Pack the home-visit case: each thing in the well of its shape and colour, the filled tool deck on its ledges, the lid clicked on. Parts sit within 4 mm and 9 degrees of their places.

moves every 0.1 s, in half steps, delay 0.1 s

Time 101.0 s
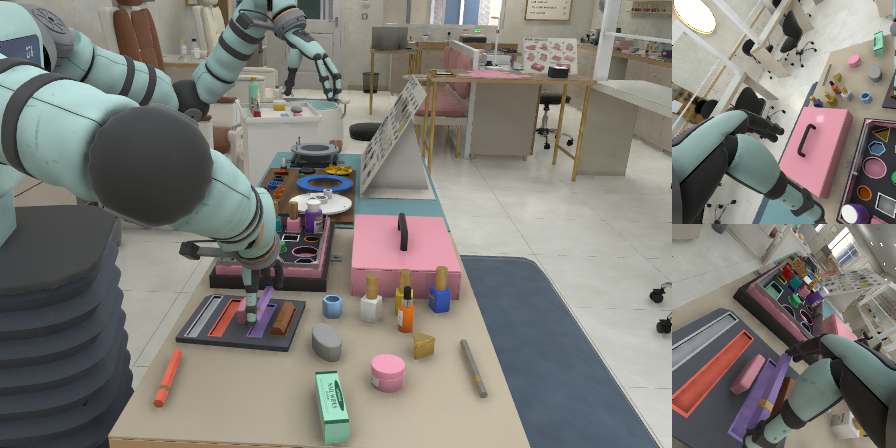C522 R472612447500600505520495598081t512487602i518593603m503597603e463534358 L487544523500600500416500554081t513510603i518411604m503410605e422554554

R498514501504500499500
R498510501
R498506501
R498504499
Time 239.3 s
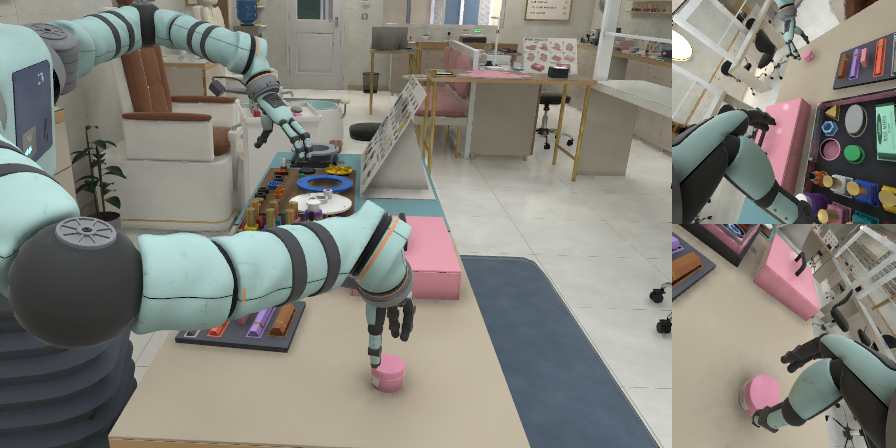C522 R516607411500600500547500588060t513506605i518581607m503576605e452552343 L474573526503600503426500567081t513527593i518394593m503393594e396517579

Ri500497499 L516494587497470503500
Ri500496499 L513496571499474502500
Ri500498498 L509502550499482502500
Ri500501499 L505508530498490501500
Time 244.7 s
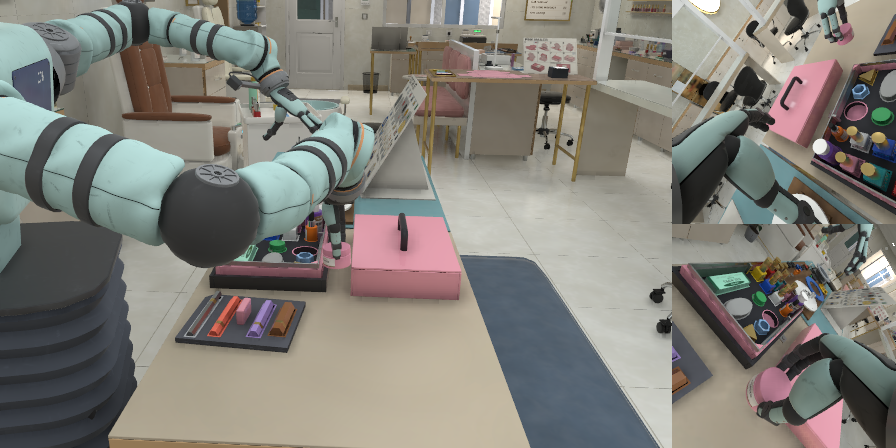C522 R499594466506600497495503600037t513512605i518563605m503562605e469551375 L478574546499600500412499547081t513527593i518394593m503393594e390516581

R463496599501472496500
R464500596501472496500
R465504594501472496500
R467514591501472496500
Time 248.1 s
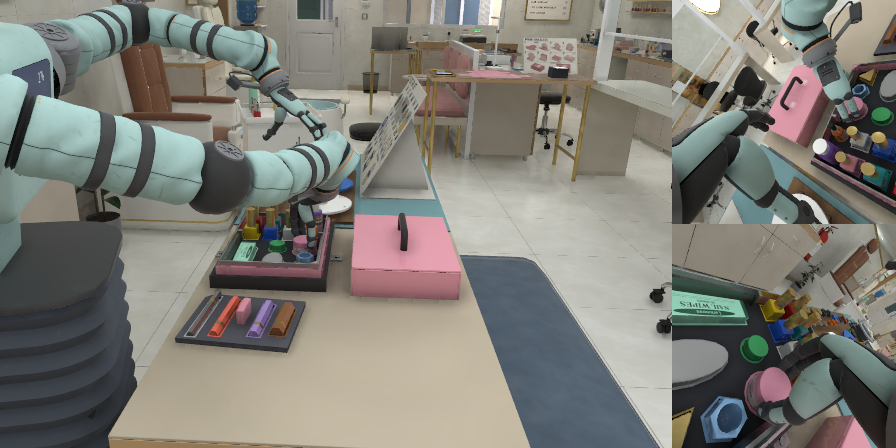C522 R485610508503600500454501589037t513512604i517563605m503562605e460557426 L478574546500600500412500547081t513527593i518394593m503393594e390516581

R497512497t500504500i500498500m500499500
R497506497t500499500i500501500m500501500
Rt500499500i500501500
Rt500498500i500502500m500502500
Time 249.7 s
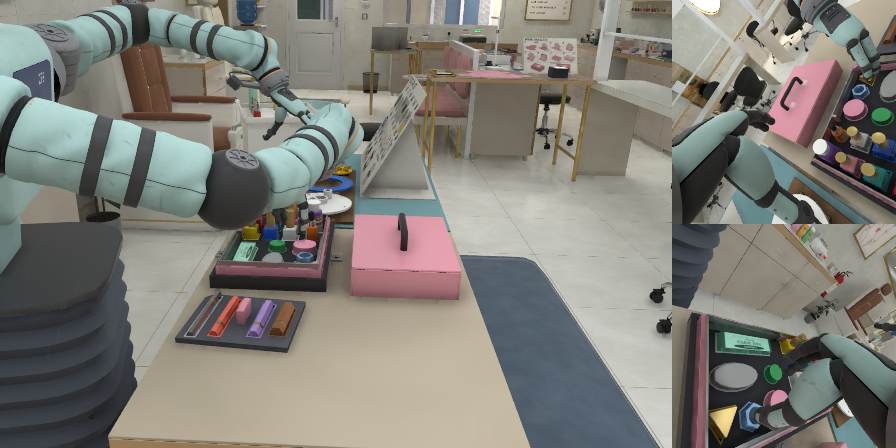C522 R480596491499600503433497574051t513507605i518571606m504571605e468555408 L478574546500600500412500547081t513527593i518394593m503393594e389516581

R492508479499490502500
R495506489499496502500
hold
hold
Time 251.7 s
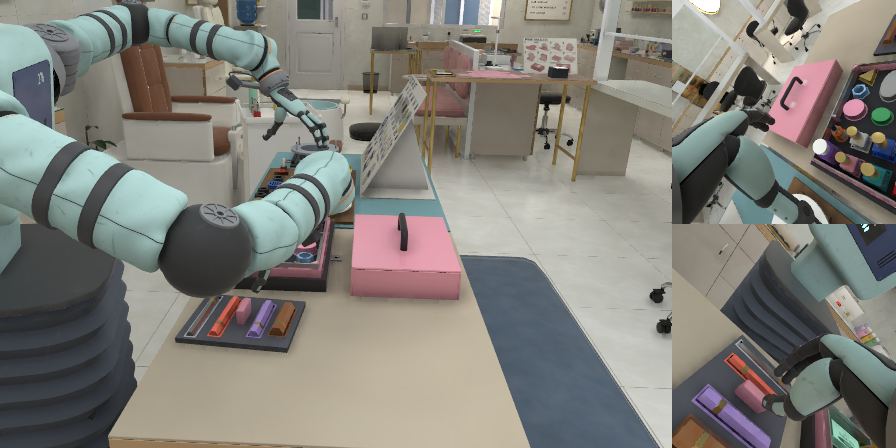C522 R465605448486599502402486514023t512521604i518557605m504557605e466562381 L478574546500600500412500547081t513527593i518394593m503393594e389516581

hold
hold
hold
R492486507499500498500t500505500i500496500m500496500
R485474519499500496500
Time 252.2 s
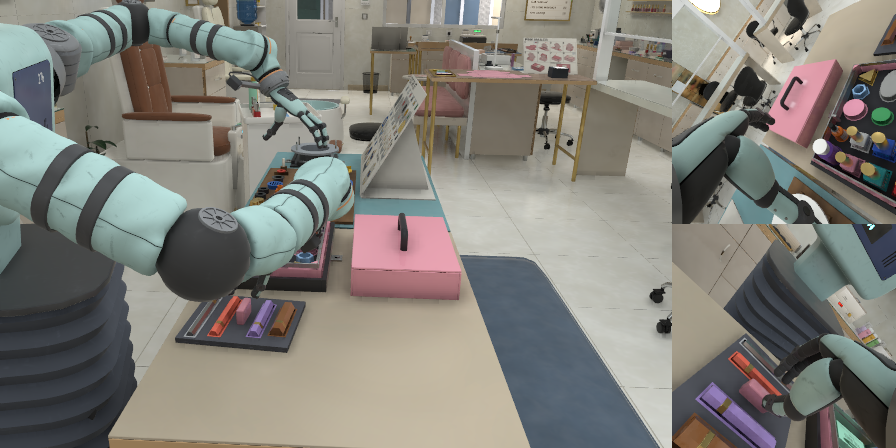C522 R465607448486599502402486514023t512521604i518557605m504557605e466563381 L478574546500600500412500547081t513527593i518394593m503393594e389516581

R477474536500500494500i500496500m500495500
R469480549500500492500t500504500i500496500m500495500
R463488557498500488500t500503500i500496500m500495500
R462496561498500488500t500504500i500496500m500495500
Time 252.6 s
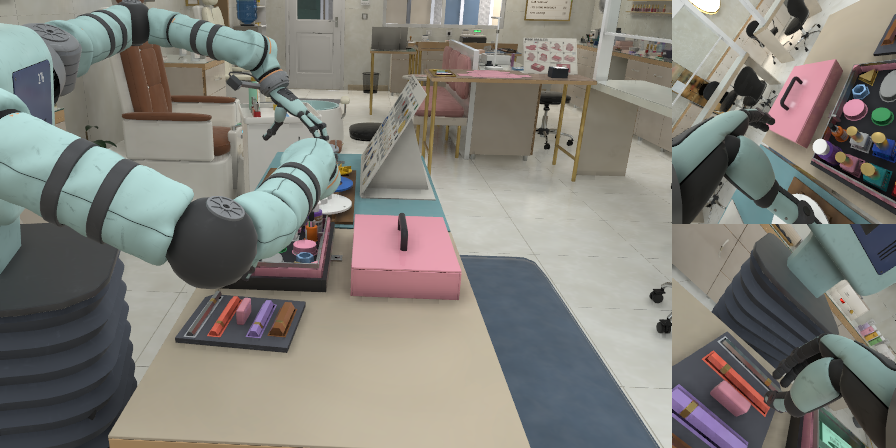C522 R461602456491600501401491514013t512526604i518552605m504552605e467561386 L478574546500600500412500547081t513527593i518394593m503393594e389516581

R466504554499500490500t500504500i500495500m500495500
R472510540500500492500t500504500i500495500m500495500
R482514524t500504500i500495500m500495500
R491514511t500504500i500495500m500496500
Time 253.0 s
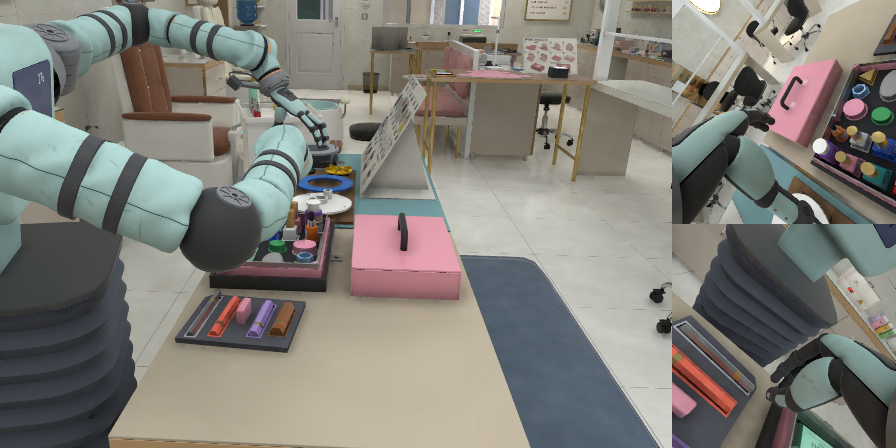C522 R454603468499600499401499513003t513531604i518547605m504546605e467562396 L478574546500600500412500547081t513527593i518394593m503393594e390516581

R495508504t500504500i500496500
R498500499501500498500t500504500
Rt501507498i499494498m500497499
Rt502518492i498487494m500494496
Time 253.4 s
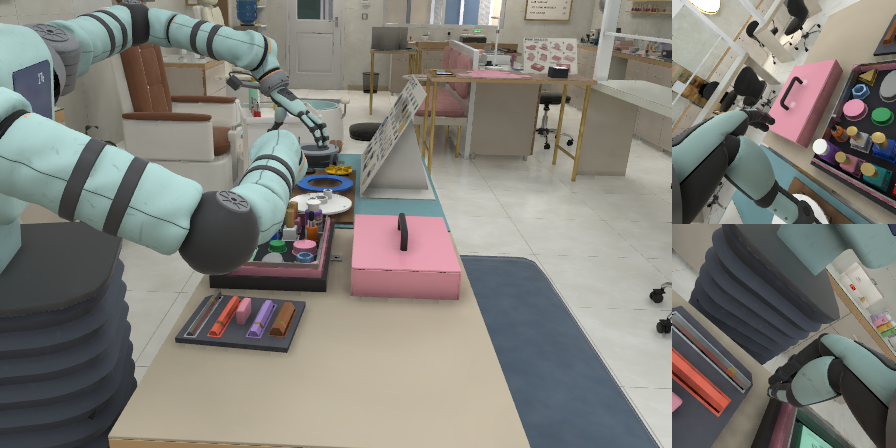C522 R453606470500600500401500513000t513534605i518543606m504542605e466564398 L478574546500600500412500547081t513527593i518394593m503393594e390516581

Rt501509496i499493497m500497498
R498502499t501503499i501496499m500499500
R498514499t502502499i503497499
R499524496
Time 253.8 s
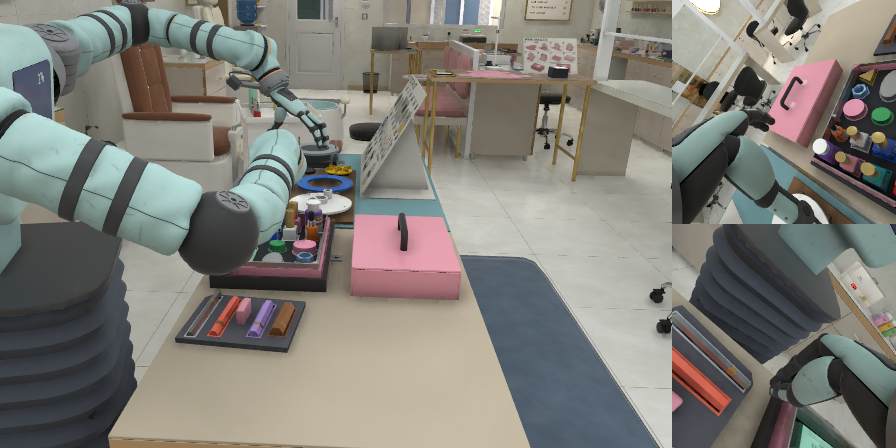C522 R453606470500600500401500513000t512536604i517543606m503541605e466564398 L478574546500600500412500547081t513527593i518394593m503393594e389516581

R499528496
R498530499t500503499
R498526499
R499520496
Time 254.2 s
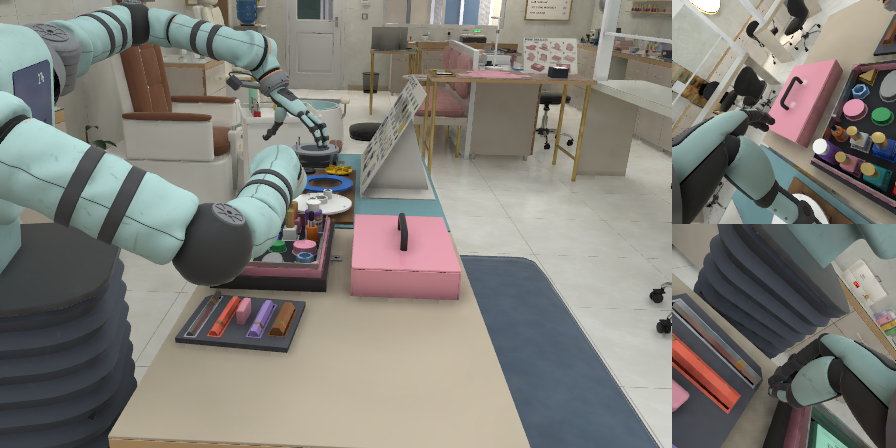C522 R453613470500600500401500513000t512535604i518542605m503540605e464568398 L478574546500600500412500547081t513527593i518394593m503393594e390516581

R499510496
hold
R498498492
R497496488
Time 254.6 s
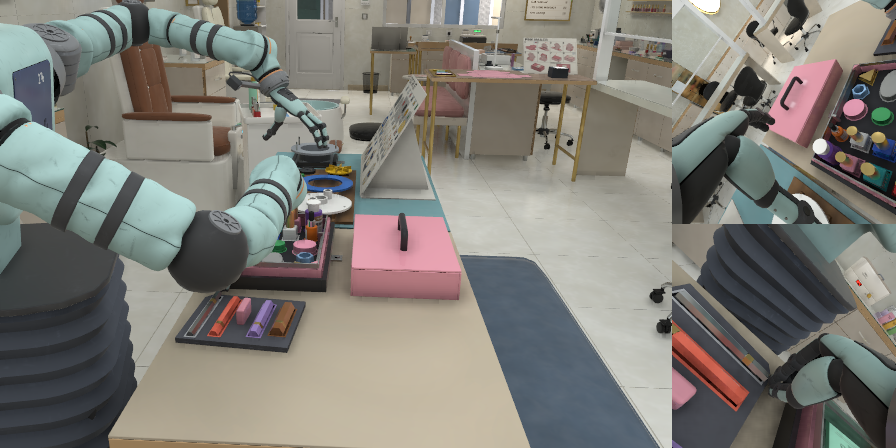C522 R453616469500600500401500513000t512535604i518542605m503540605e463570398 L478574546500600500412500547081t513527593i518394593m503393594e390516581

hold
hold
hold
hold
R498492499
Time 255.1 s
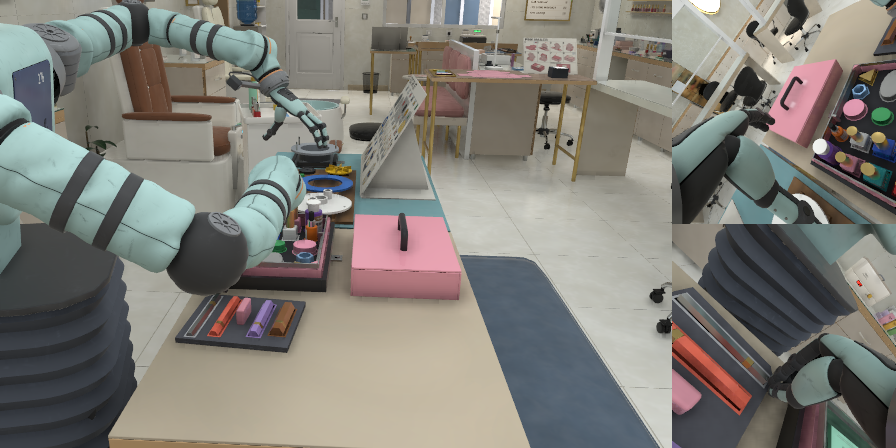C522 R452616468500600500401500513000t512535604i518542605m503540605e463570397 L478574546500600500412500547081t513527593i518394593m503393594e390516581

R498486501
R499474498
R499462496
R497456497
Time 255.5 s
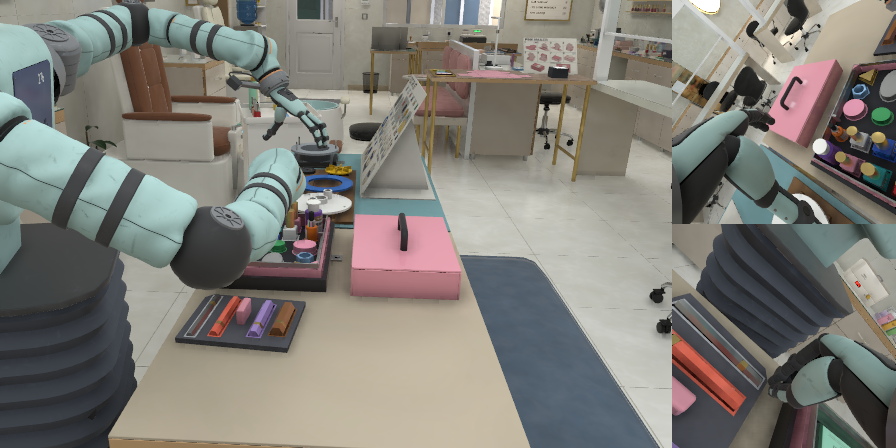C522 R452612468500600500401500514000t512535604i518542605m503540605e464568397 L478574546500600500412500547081t513527593i518394593m503393594e390516581

R499458496
R499466496
R498476499
R498486499
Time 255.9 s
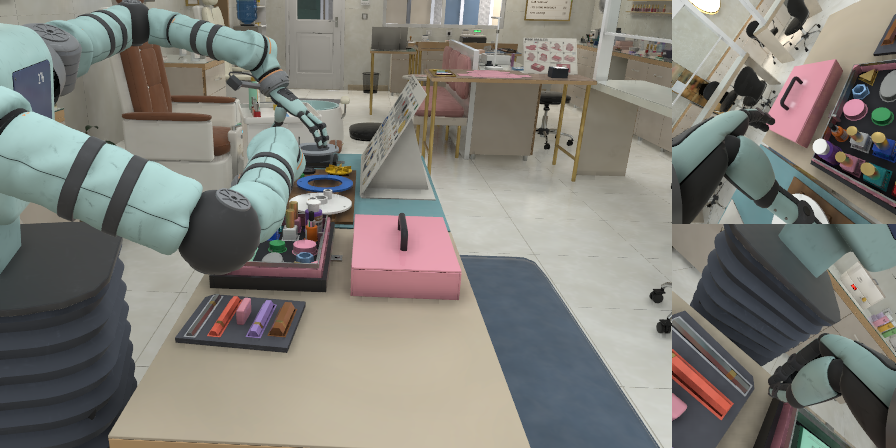C522 R452604468500600500401501514000t512535604i518542605m503540605e467563396 L478574546500600500412500547081t513527593i518394593m503393594e390516581

Re496506501
hold
hold
R507488488501500502500m500500499
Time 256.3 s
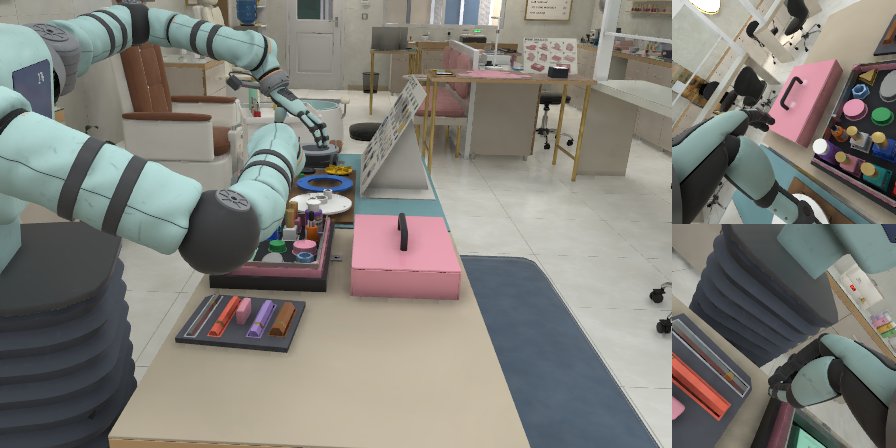C522 R452603468500600500401500513000t512535604i518542605m503540605e466563397 L478574546500600500412500547081t513527593i518394593m503393594e389516581

R513478475502500506500t500498500i500503500m500505500
R523480460500500508500t500490500i500511501m500510500
R532488447501500510500t500486501i500511500m500513501
R536498439502502512500i500512500m500512501
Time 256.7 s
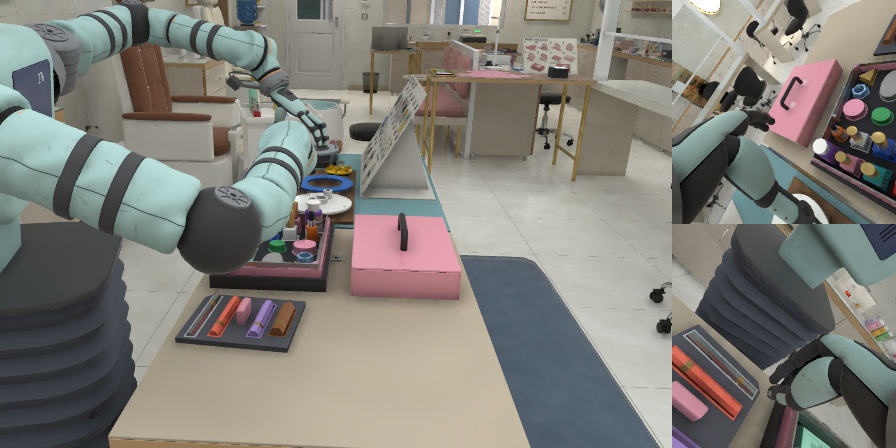C522 R456600462496600501401496513005t512530604i518548606m503547605e468561392 L478574546500600500412500547081t513527593i518394593m503393594e390516581

R536508439502500512500m500508500
R530518447501500510500
R522524460500500506500m500502500
R512522476
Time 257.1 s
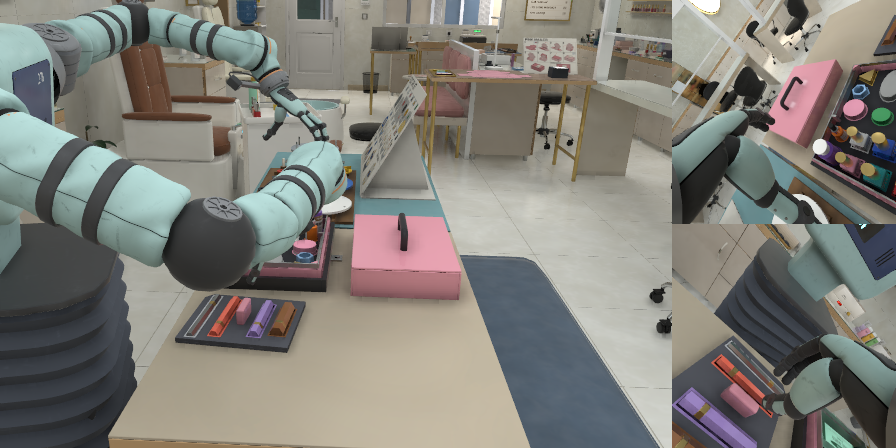C522 R464603450487599502402487514024t512521605i518557605m503557605e467561382 L478574546500600500412500547081t513527593i518394593m503393594e389516581

R505518488501500502500
R501510496
R499502498
hold
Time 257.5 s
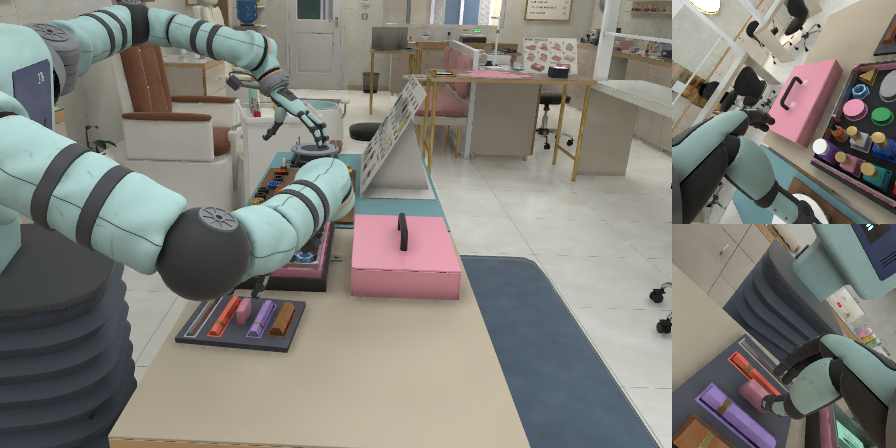C522 R465607448486599502402485514024t512521605i518557605m503557605e466563381 L478574546500600500412500547081t513527593i518394593m503393594e389516581

hold
R498506499
R498518499
R498522499
R498522499
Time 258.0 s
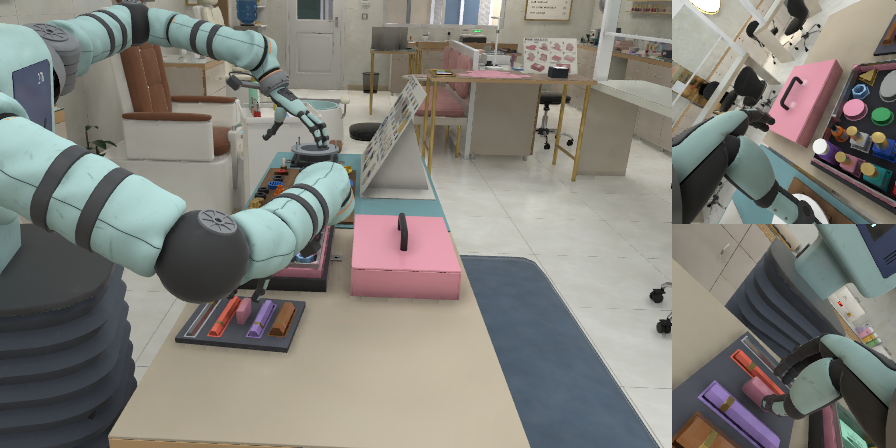C522 R465609448486599502402486514024t512520605i518557605m503557605e465564381 L478574546500600500412500547081t513527593i518394593m503393594e389516581

R498520499
R498514499
hold
hold
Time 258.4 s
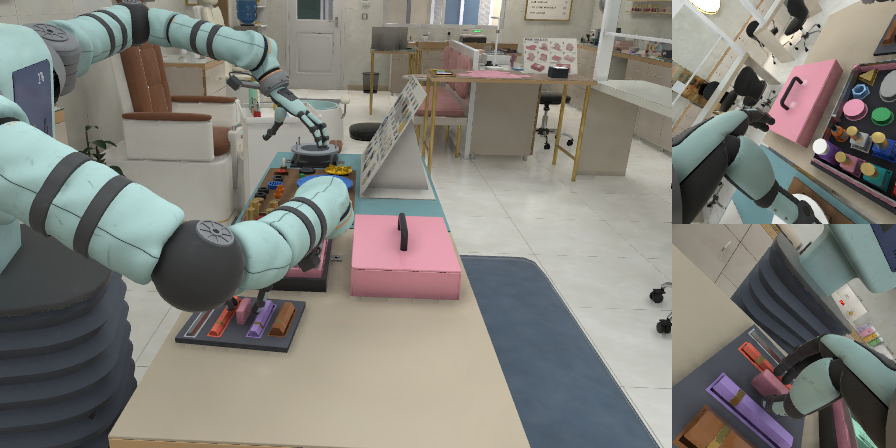C522 R465614448486599502402486514024t512520605i518557605m503557605e464567382 L478574546500600500412500547081t513527593i518394593m503393594e389516581

hold
Rt501511500i500494500m500494501
hold
Rt501510499i500494500m500493500
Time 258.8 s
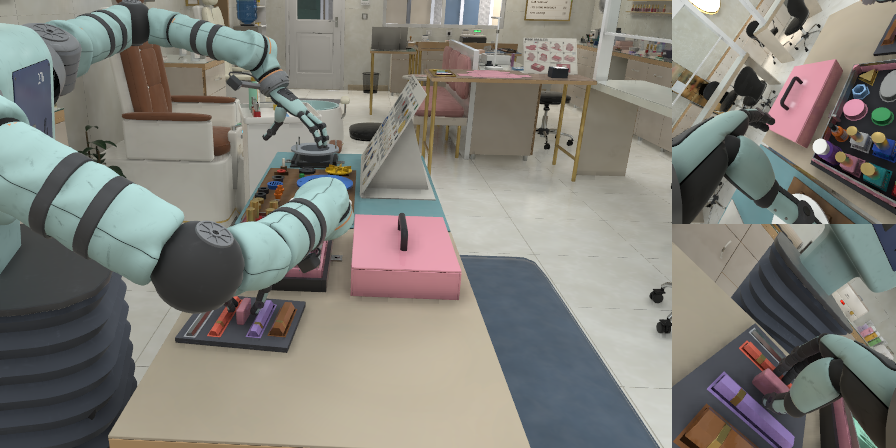C522 R465614448486599502402486514017t513525605i518555606m503555606e464567382 L478574546500600500412500547081t513527593i518394593m503393594e389516581

Rt501507499i500494500m500492499
Rt501507499i500494500m500491499
Rt501511497
Rt501515495i499494499m501490496
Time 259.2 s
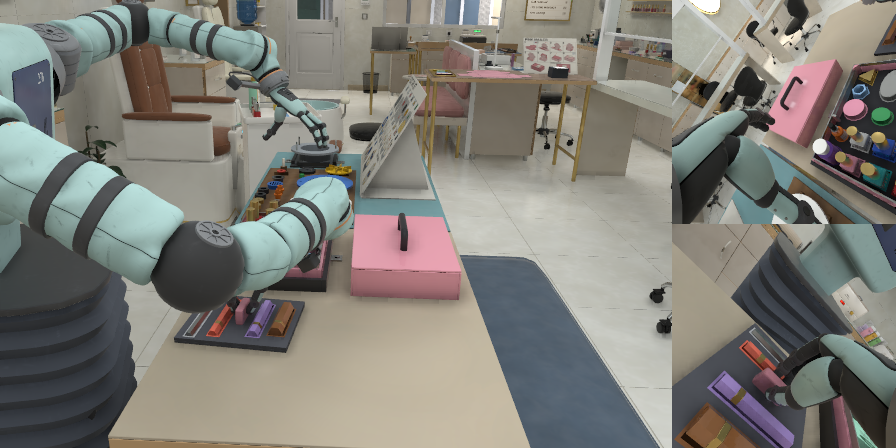C522 R465614448486599502402486514008t513529606i518550606m503550607e464567382 L478574546500600500412500547081t513527593i518394593m503393594e389516581

Rt500516495i499492498
Rt500517494
Rt500518494m500491496
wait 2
R499490498
R499480498
R498466501500504500500
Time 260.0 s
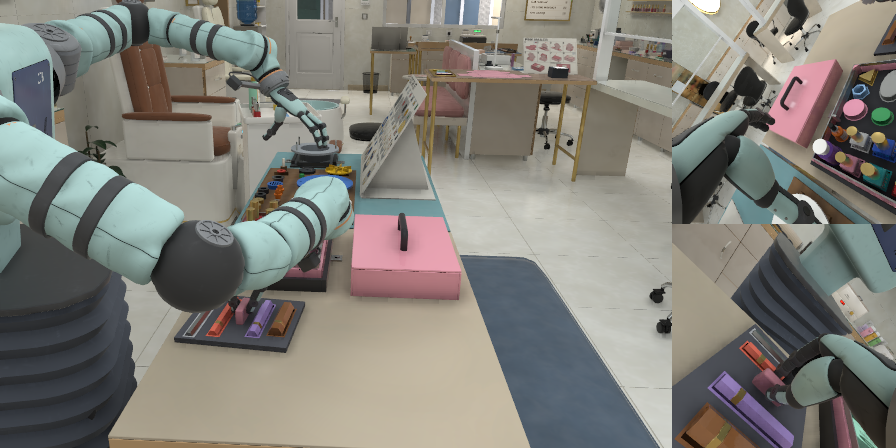C522 R465613448486599502402486514007t513530605i518550607m503549607e464566382 L478574546500600500412500547081t513527593i518394593m503393594e390516581

R498456501500506500500
R499452504500512500500
R500452508500520500500
R502456512500524500500
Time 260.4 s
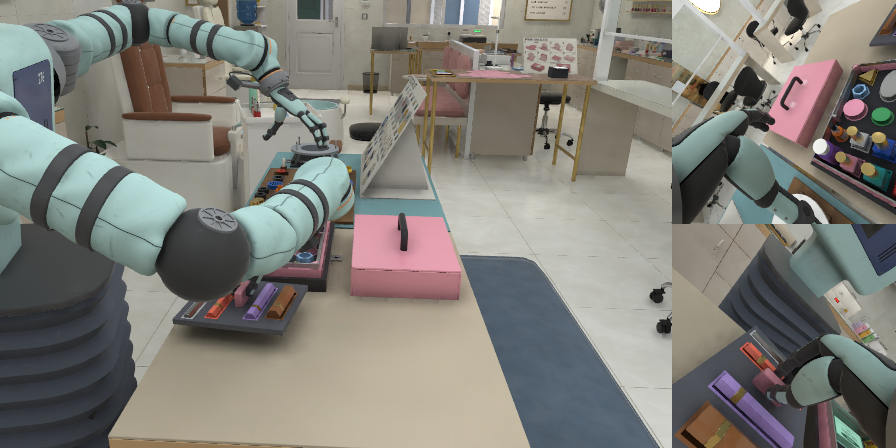C522 R465605449486599503403486519007t513530605i518550607m503549607e466562380 L478574546500600500412500547081t513527593i518394593m503393594e389516581

R500464515501528502500
R500468515501532502500
R501470516501534502500
R501474516500536500500
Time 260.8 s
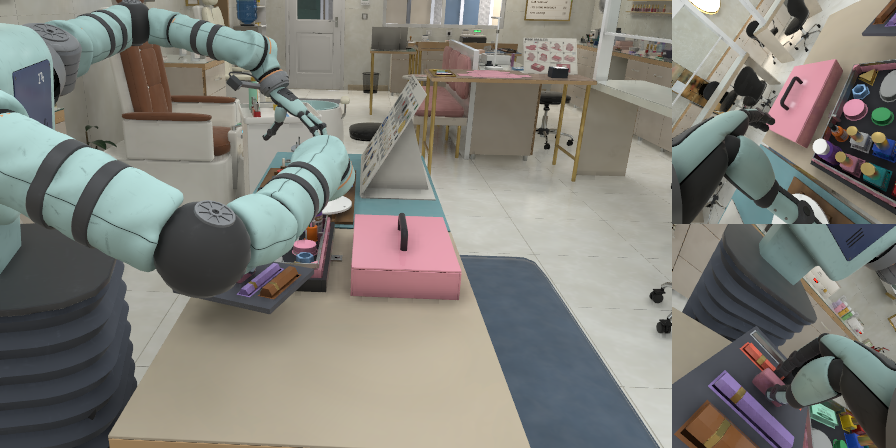C522 R466597453487599505409486540007t513530605i518550607m503549607e466560377 L478574546500600500412500547081t513527593i518394593m503393594e389516581

R501476516500536500500
R501480518502538501500e490512488
R501482518502538501500e490514488
R499484519500536500500
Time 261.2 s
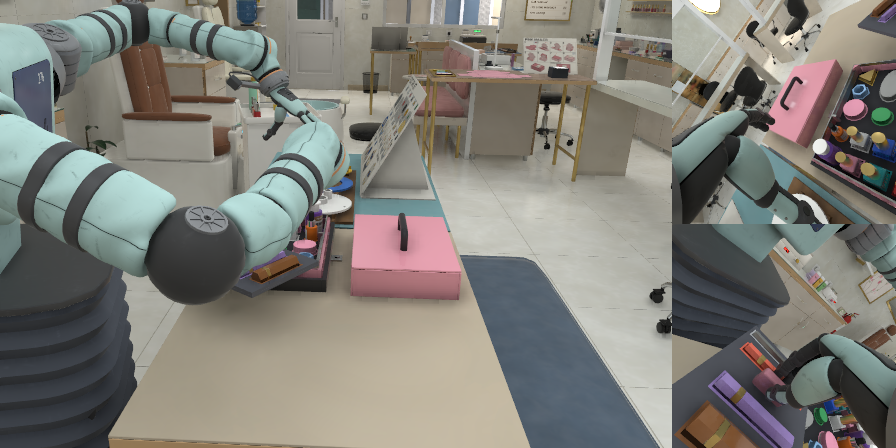C522 R466593457488599509424485563007t513530605i518550607m503549607e465561374 L478574546500600500412500547081t513527593i518394593m503393594e389516581

R499486517500536500500
R501488516502536499500
R501490518502536499500
R499490519502538501500
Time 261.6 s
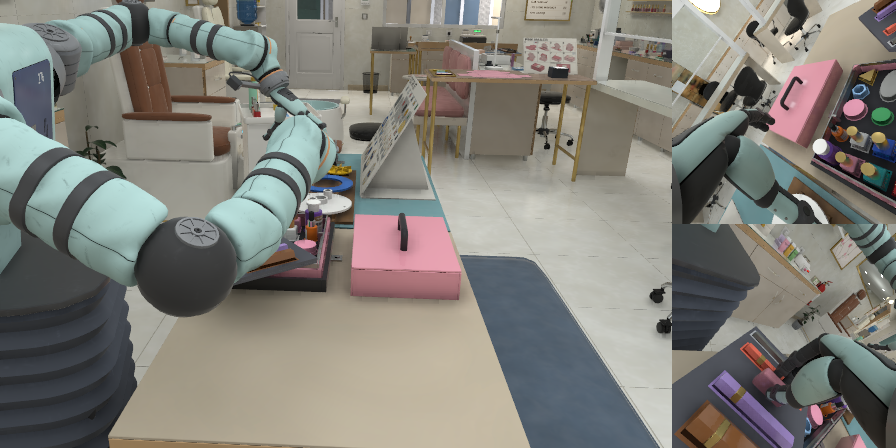C522 R467591462491599512445485582007t513530605i518550607m503549607e464562371 L478574546500600500412500547081t513527593i518394593m503393594e389516581

R499492519502538501500
R501494518500536500500
R501496518500536500500
R499496519502536499500
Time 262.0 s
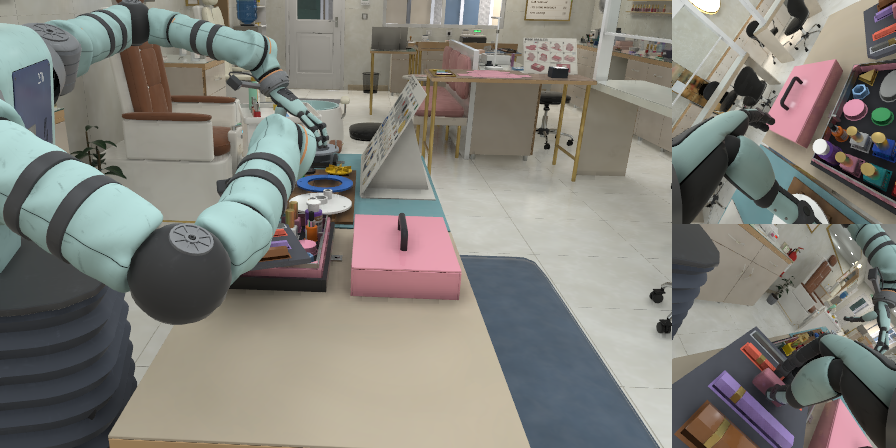C522 R468590466494599514470485594007t513530605i518550607m503549607e463563370 L478574546500600500412500547081t513527593i518394593m503393594e389516581

R499496517502536499500
R499496517502538499500
R499496519502538499500e496516514
R499496519500536500500e496520520
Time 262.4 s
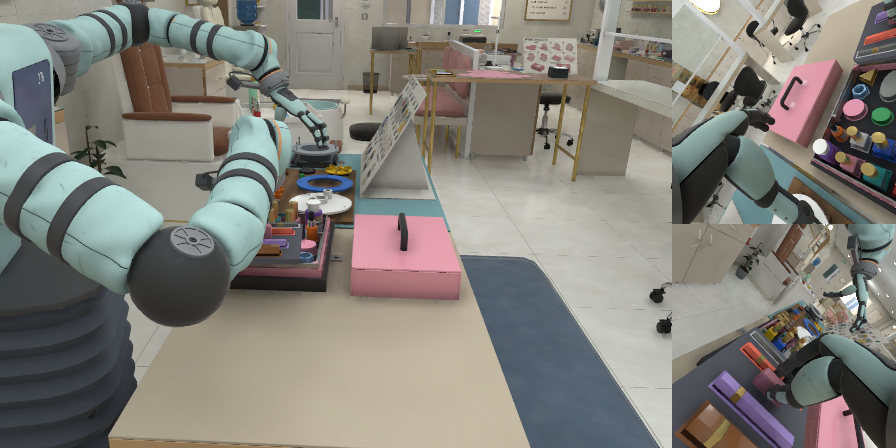C522 R468590471498599516498484599007t513530605i518550607m503549607e463564370 L478574546500600500412500547081t513527593i518394593m503393594e389516581

R501496518500536500500
R499496519502538499500
R499496519502538499500
R499496519500536500500
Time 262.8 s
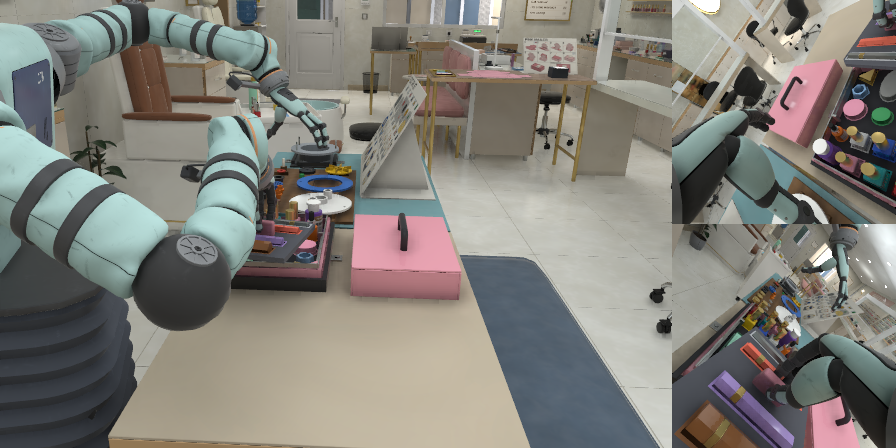C522 R469590476502599516526484595007t513530605i518550607m503549607e462568375 L478574546500600500412500547081t513527593i518394593m503393594e390516581

R499494519500536500500
R499494519502538499500
R499496519501538498500
R499498519499536498500
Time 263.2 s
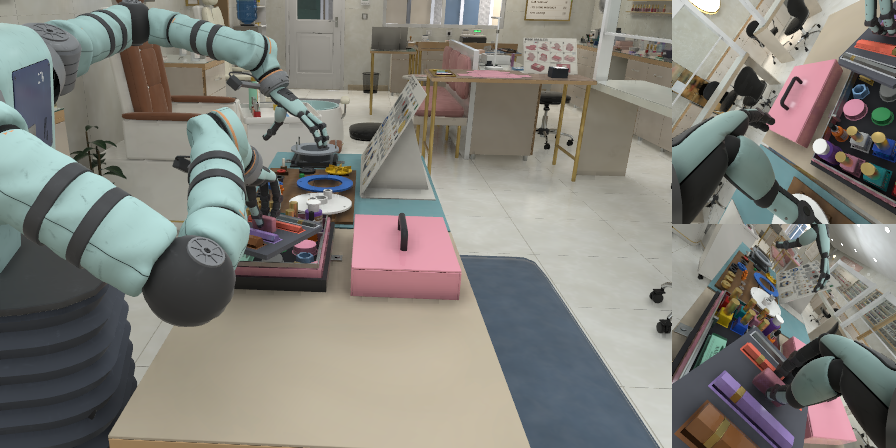C522 R469590481506599515551483584007t513530605i518550607m503549607e461571383 L478574546500600500412500547081t513527593i518394593m503393594e390516581

R499496519500536500500
R501496518502538499500
R499496519502538499500
R499496519500536500500
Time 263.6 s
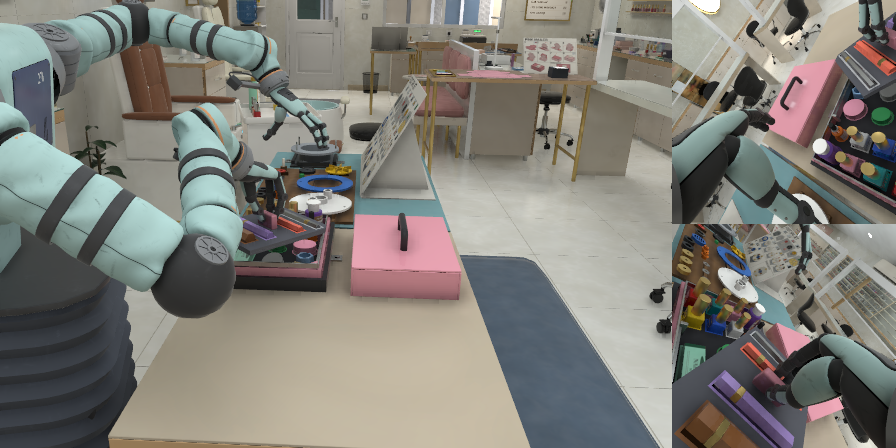C522 R470590485511598514573483566007t513530605i518550607m503549607e459575394 L478574546500600500412500547081t513527593i518394593m503393594e390516581

R499496519499536498500
R499498519499536498500
R499498519500536500500
R499498519500536500500
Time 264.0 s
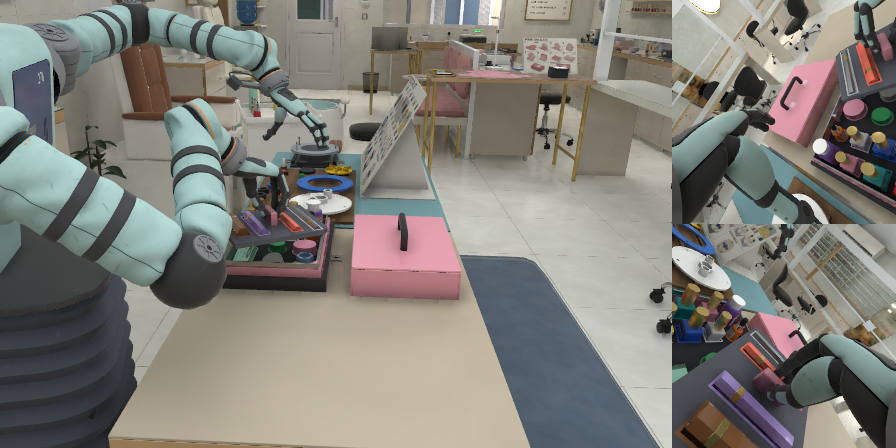C522 R471590490514598510588483543007t513530605i518550607m503549607e454579407 L478574546500600500412500547081t513527593i518394593m503393594e390516581

R499500519499536498500
R499504517499534498500e475502549
R498506515499530498500e489490539
R500508513499526498500e493488533
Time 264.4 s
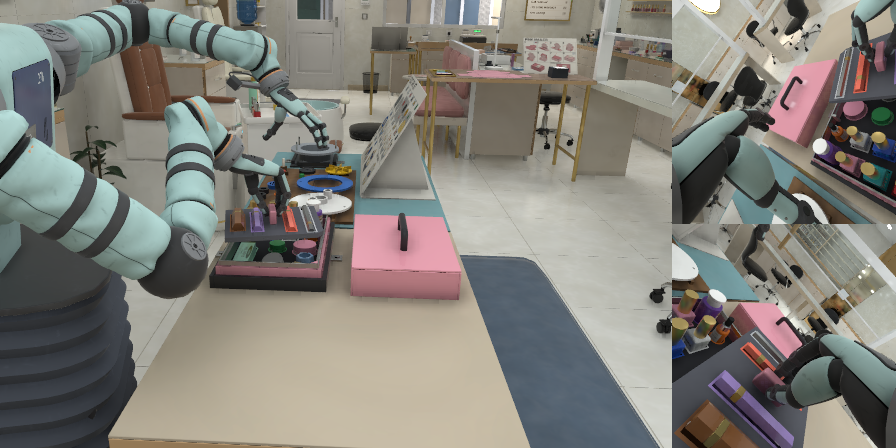C522 R471591495517598506597483518007t513530605i518550607m503549607e447582419 L478574546500600500412500547081t513527593i518394593m503393594e390516581

R499512511500522500500e495488526
R498514509502520499500e496490522
R498516507502516499500e496490516
R499518502500510500500e502492508
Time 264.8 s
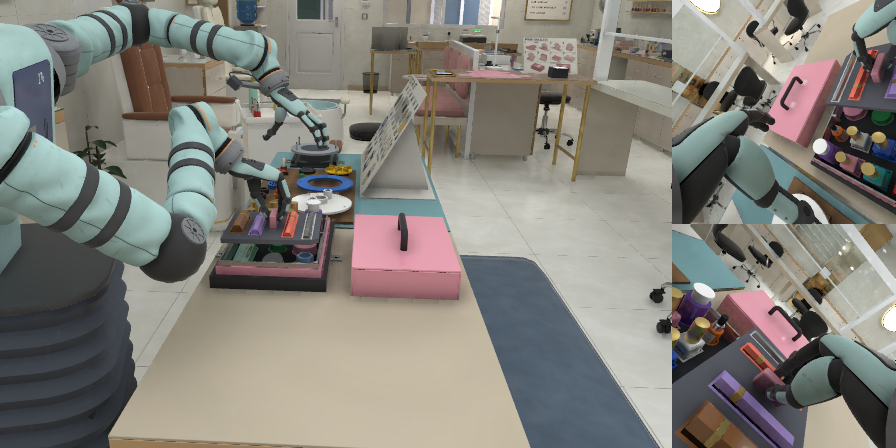C522 R472594497518598503598482500007t513530605i518550607m503549607e445580425 L478574546500600500412500547081t513527593i518394593m503393594e390516581

R500516500e509490502
R499508498e508494500
Re506496500
hold
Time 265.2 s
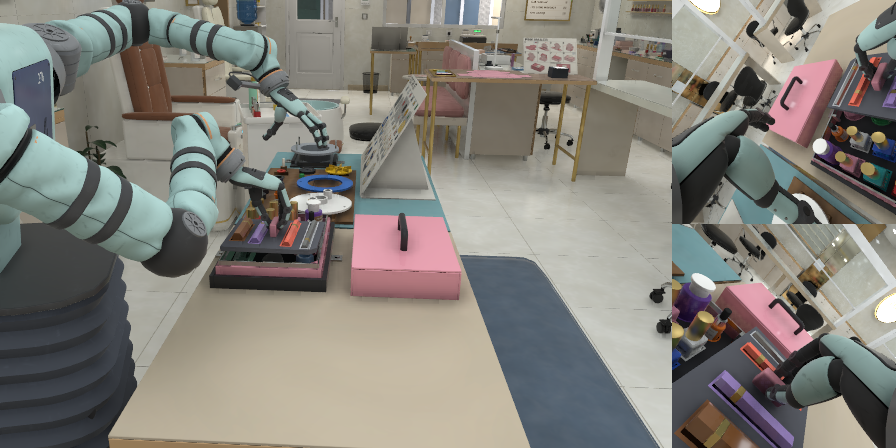C522 R472598498518598502598482495007t513530605i518550607m503549607e445579426 L478574546500600500412500547081t513527593i518394593m503393594e390516581

hold
hold
hold
R497498497503498497500
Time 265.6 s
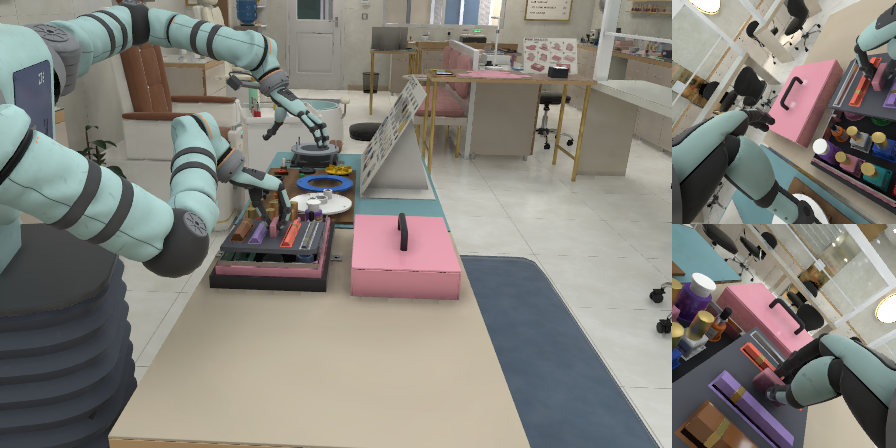C522 R472598498518598502598482495007t513530605i518550607m503549607e446579426 L478574546500600500412500547081t513527593i518394593m503393594e390516581

R497500497505496496500e519488488
R497502497505494496500
R497502497503494497500e523482487
R497502497
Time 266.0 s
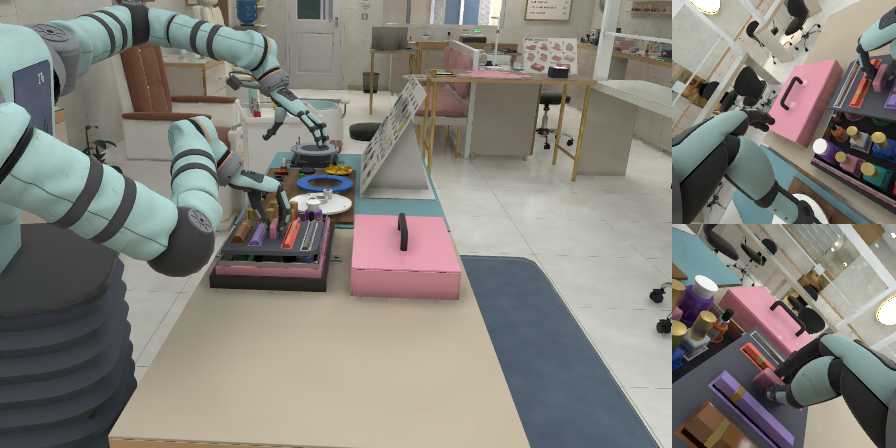C522 R472599498520598505598480497007t513530605i518550607m503549607e449578424 L478574546500600500412500547081t513527593i518394593m503393594e390516581

R497504497502498499500
R497504497
R497502497500500500500
R496500495
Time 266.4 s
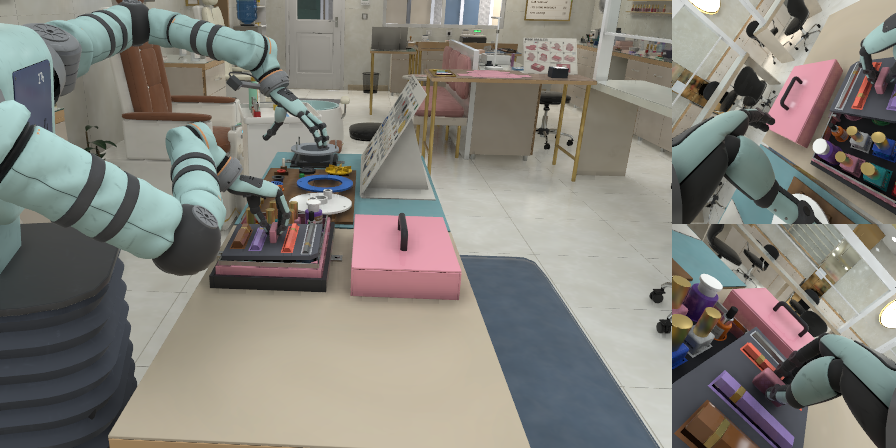C522 R471601498521598507598479499007t513530605i518550607m503549607e450576422 L478574546500600500412500547081t513527593i518394593m503393594e390516581

R496498495
R496500495
R497502497498500501500
R499502498499500502500
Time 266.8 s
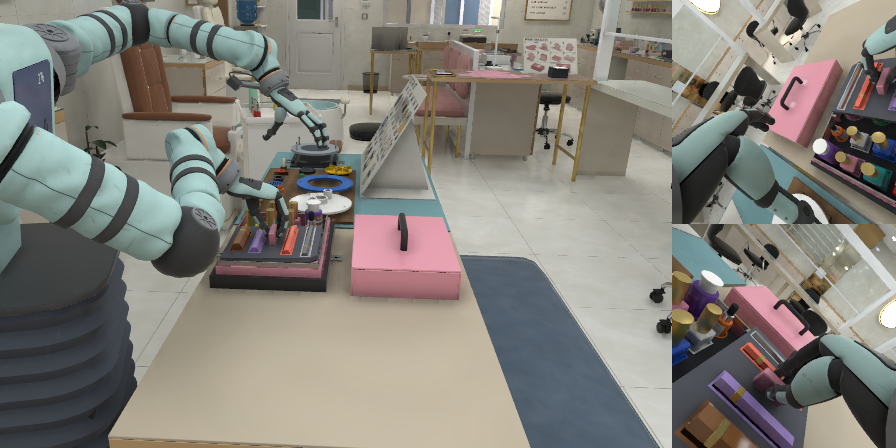C522 R471602498521598506598479499007t513530605i518550607m503549607e450577422 L478574546500600500412500547081t513527593i518394593m503393594e390516581

R500500500497500505500
R500500500
R500500500497500503500
hold
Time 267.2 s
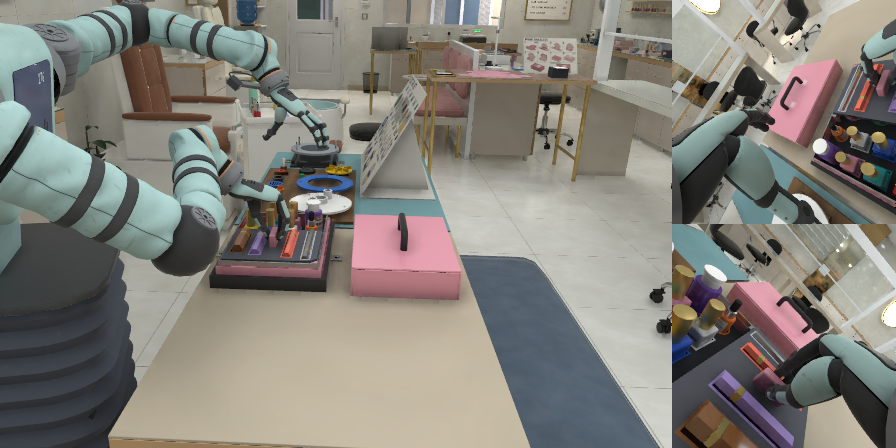C522 R471603498518598504598482499007t513531605i518550607m503549607e450577423 L478574546500600500412500547081t513527593i518394593m503393594e390516581

hold
hold
R499496498t499502499i500496499m500495498 Lt500496503i500505504m500506504
Rt499500500i500499500m500499500 Lt500491506i500510507m500512508
Rt500499500i500501500m500501500 Lt499490507i500511508m500512508
